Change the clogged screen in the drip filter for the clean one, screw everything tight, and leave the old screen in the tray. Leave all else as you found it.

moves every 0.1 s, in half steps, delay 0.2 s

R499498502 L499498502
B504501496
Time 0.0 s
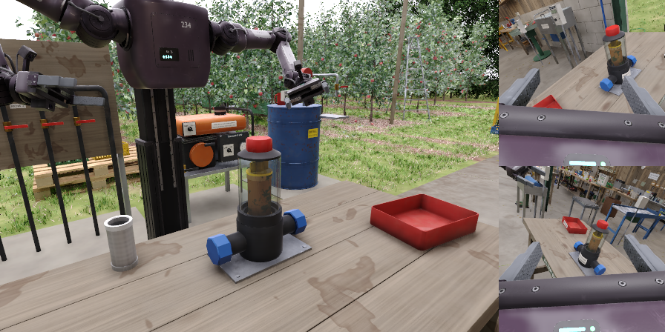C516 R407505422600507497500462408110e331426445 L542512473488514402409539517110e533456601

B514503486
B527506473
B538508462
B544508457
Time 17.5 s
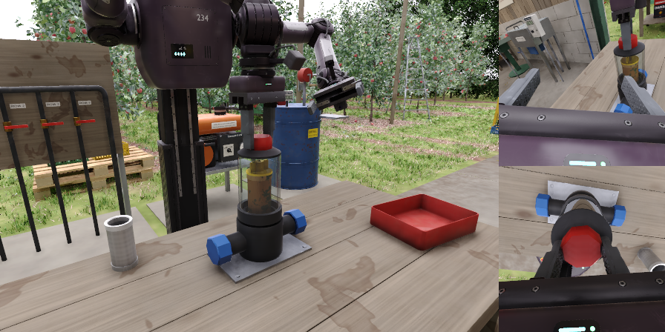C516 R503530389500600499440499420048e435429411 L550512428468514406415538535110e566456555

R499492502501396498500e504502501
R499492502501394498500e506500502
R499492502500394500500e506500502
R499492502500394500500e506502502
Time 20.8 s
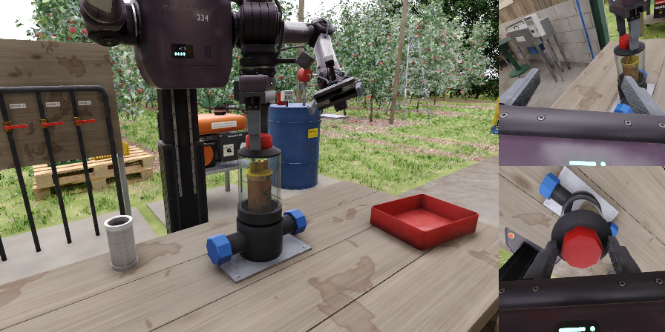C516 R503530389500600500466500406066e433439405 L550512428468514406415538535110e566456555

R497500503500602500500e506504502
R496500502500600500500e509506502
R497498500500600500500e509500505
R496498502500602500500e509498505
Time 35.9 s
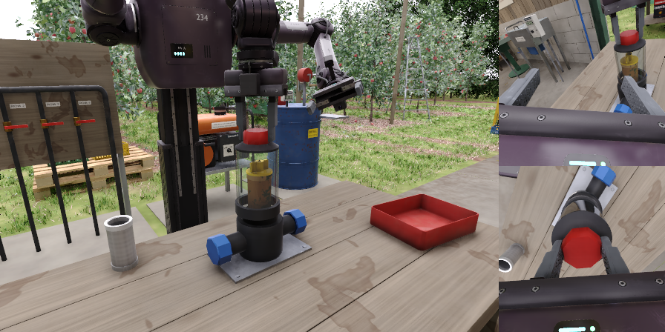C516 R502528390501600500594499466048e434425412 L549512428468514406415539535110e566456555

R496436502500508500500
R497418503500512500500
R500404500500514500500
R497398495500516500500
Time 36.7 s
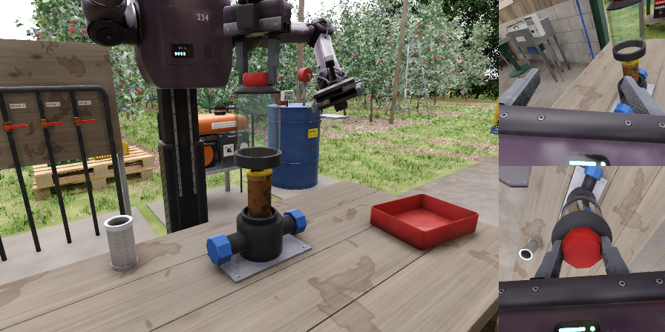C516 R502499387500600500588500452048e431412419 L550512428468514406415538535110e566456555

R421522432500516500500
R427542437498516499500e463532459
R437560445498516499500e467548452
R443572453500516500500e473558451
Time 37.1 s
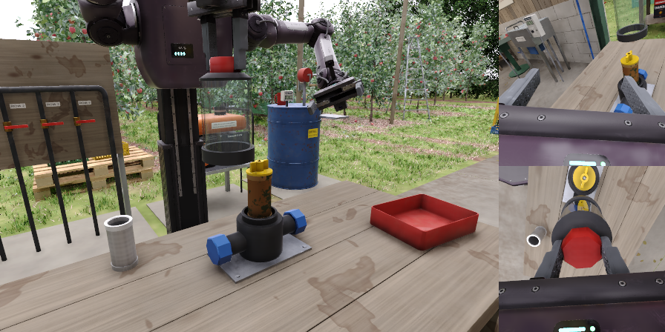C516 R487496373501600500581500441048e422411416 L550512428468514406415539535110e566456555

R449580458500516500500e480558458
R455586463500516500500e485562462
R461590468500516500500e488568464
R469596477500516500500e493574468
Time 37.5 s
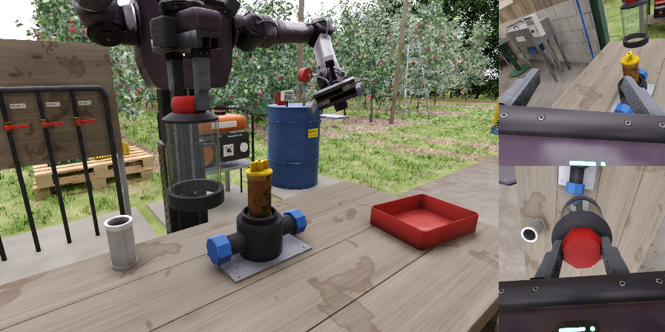C516 R475512361501600500573499432048e414422406 L550512428468514406415539535110e566456555

R480598486498516499500e499574473
R488596493498516499500
R493584499500514500500
R496570502500512500500
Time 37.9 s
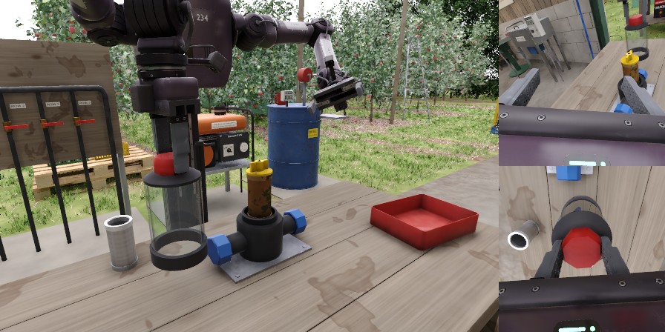C516 R468534356501600500564499423048e411438398 L550512428468514406415538535110e566455555

R497550503500508500500
R497532503500504500500
R497514500498502499500
hold
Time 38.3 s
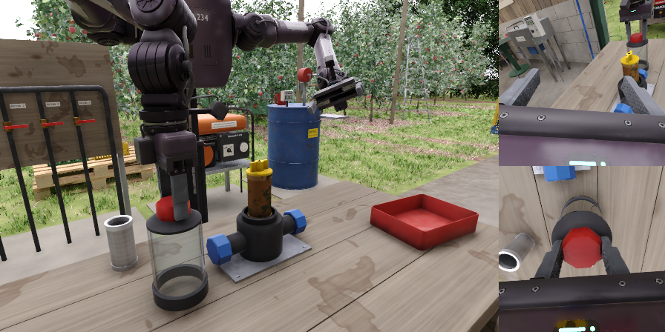C516 R468551355501600500556500417048e413448397 L550512428468514406415538535110e566455555

R497498503
hold
R497500503500500500518
hold
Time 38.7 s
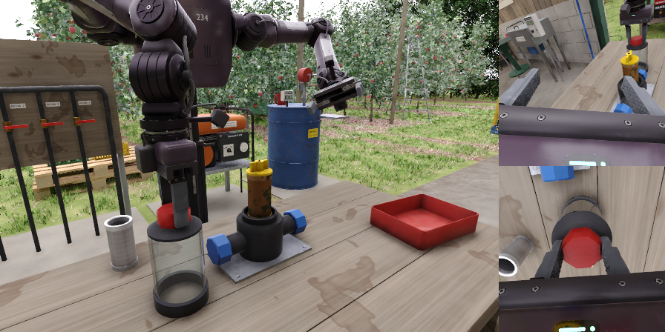C516 R468553355501600499556499417048e413449396 L550512428468514406415538535110e566455555

hold
hold
hold
R497498500
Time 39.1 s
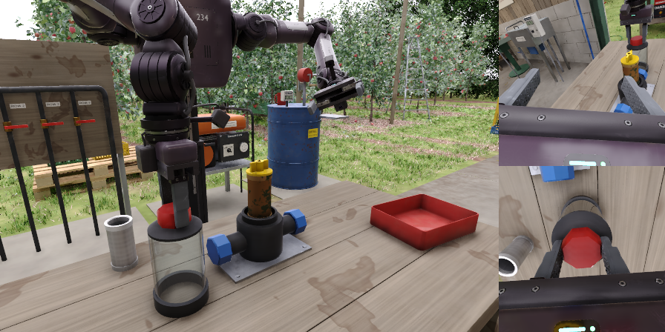C516 R468553355501600499556499417048e413449396 L550512428468514406415538535110e566456555

R497494500
R497472500
R499448502
R504428508
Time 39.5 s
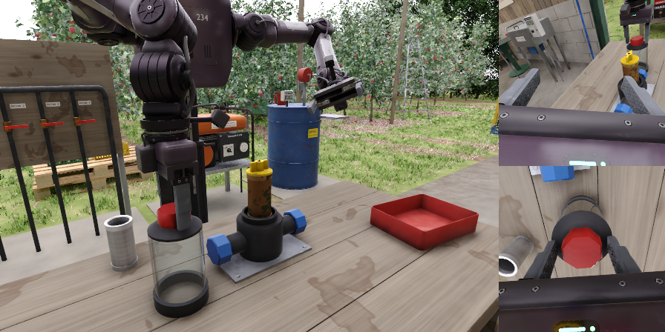C516 R468552355501600499556499417066e413449396 L550512428468514406415538535110e566456555

R513418519
R530424533
R547442550502500501490
R560466560
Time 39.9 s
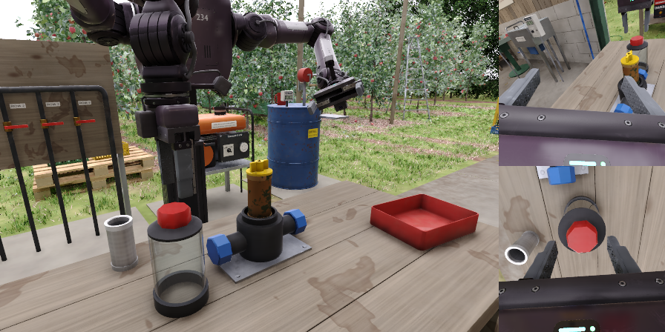C516 R470538357501600499556499417066e411441398 L550512428468514406415539535110e566455555

R567484566
R568496569
R566500568
R565498566
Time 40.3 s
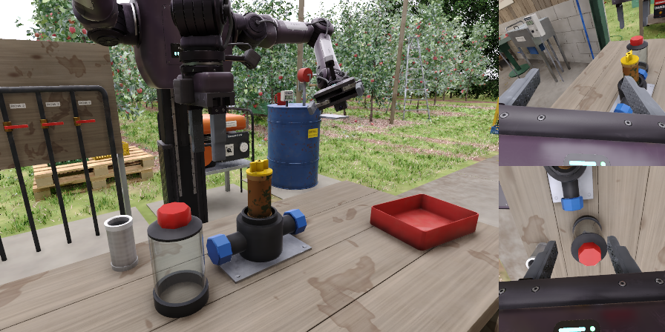C516 R483529369500600500556500417066e418436400 L550512428468514406415538535110e566456555

R561498564
R550498552
R538500539
R519500521
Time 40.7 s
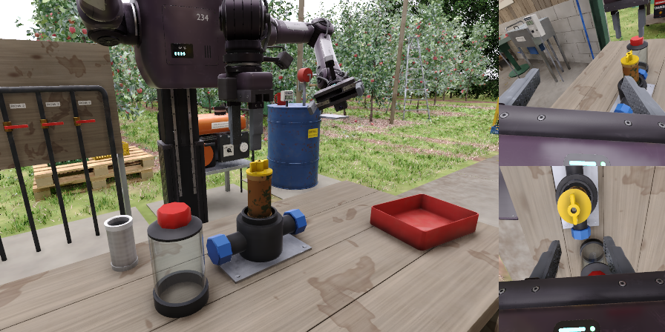C516 R498529384500600500556500417056e429437404 L550512428468514406415538535110e566456555

R502498507
hold
hold
hold
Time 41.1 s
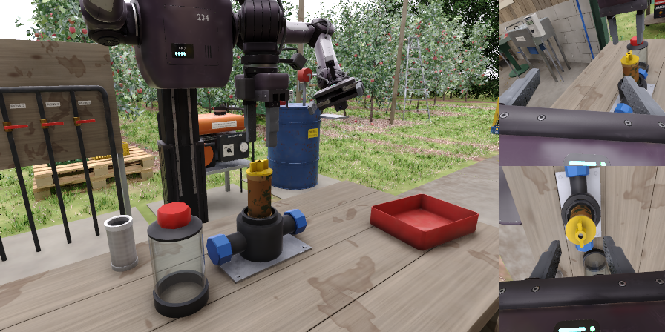C516 R504529389500600500556500417056e433438406 L550512428468514406415538535110e566456555

hold
hold
R497500500
hold
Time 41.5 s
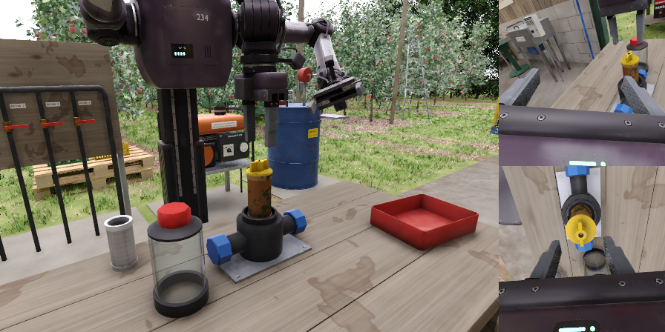C516 R504529389500600500556500417056e433438406 L550512428468514406415538535110e566456555

hold
hold
R496516502
R496534502
R496544502
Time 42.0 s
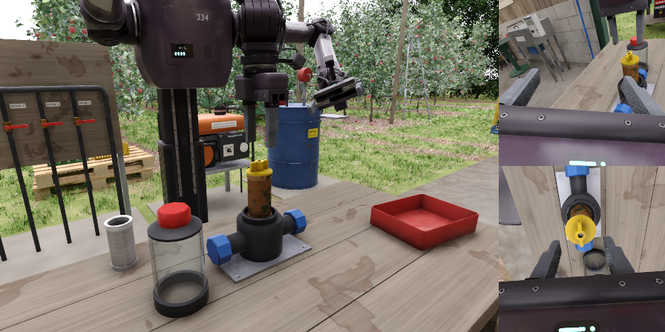C516 R504529389500600500556500417056e433438406 L550512428468514406415538535110e566456555

R493546502498502499500
R493536502
R496526502
R496512502
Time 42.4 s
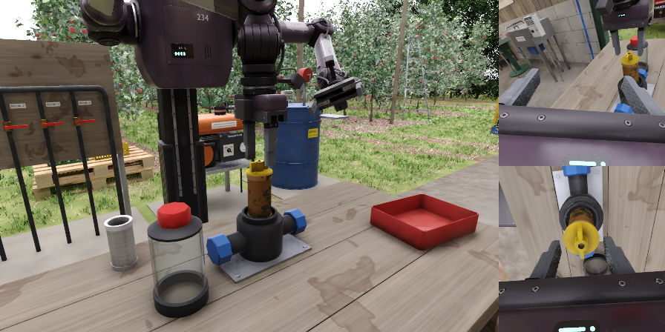C516 R503540389501600499555499416056e434443405 L550512428468514406415538535110e566456555

hold
R497498500
R497498500500500500460
R496498502500500500460
R496498502500500500460
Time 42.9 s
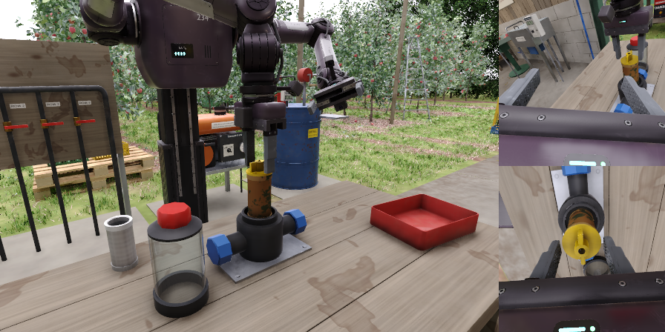C516 R503542389501600499555499416056e434445404 L550512428468514406415538535110e566456555

hold
R499500502500500500460
hold
hold
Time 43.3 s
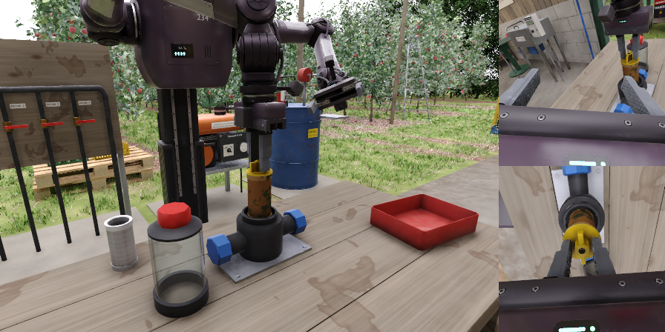C516 R503542389500600499555499416019e434445405 L550512428468514406415538535110e566456555

hold
R497500500501498498500
R497500500501484498500
R497498500500466500500
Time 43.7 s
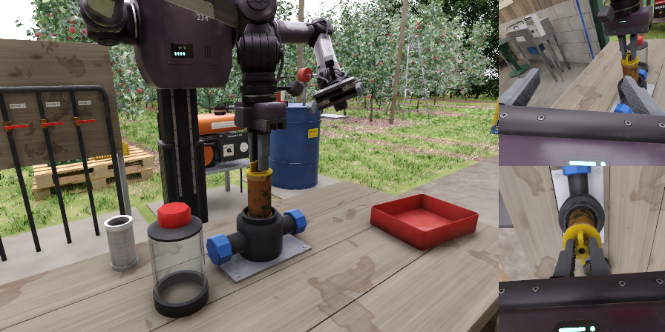C516 R503542389500600499555499416017e434445405 L550512428468514406415539535110e566456555

R497498500500438500500
R497498500500412500500
R497498500500402500500
R497498500500408500539
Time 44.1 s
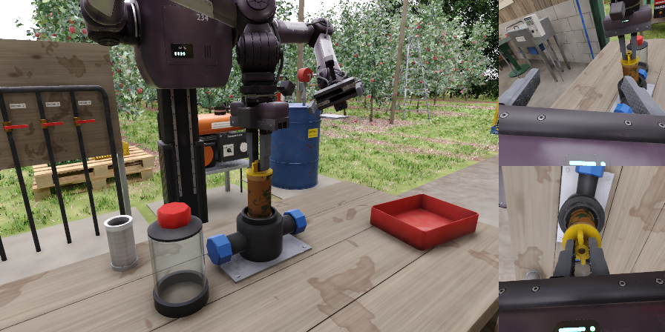C516 R503542389501600500576500435017e435443405 L550512428468514406415538535110e566456555

R496500502500444500500
R497500500500482500500
hold
R496498502
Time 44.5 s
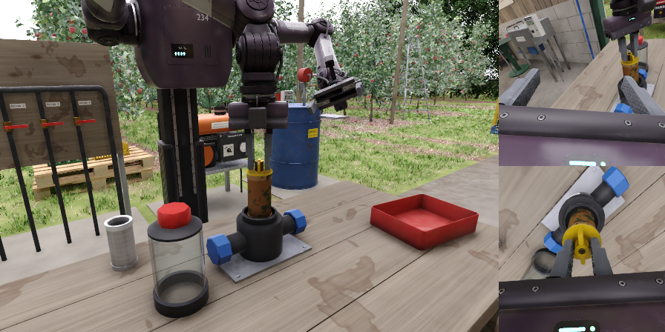C516 R503542389500600500600500492029e436438408 L550512428468514406415538535110e566456555

hold
R498498499
R511498483500504500500
R522498467500508500500
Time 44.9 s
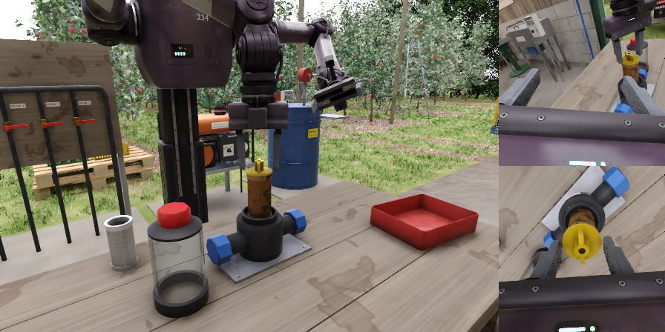C516 R503542389500600500600500492056e436438408 L550512428468514406415539535110e566456555

R529498462500512500500
R533498470498514499500
R536498491498516499500
R539496509498516499500
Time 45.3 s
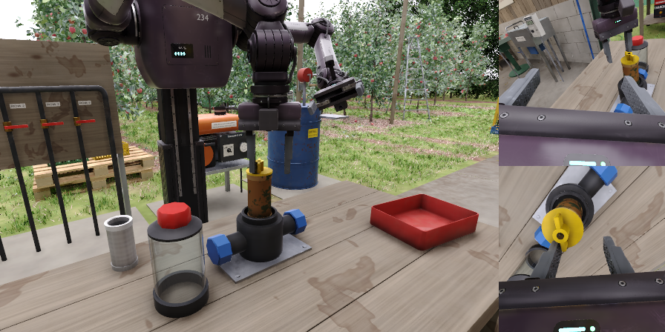C516 R509542382500600501599500485056e442442410 L550512428468514406415538535110e566456555

R530496530500514500500
R516498544500514500500
R496500549500516500500
R476498542500516500500
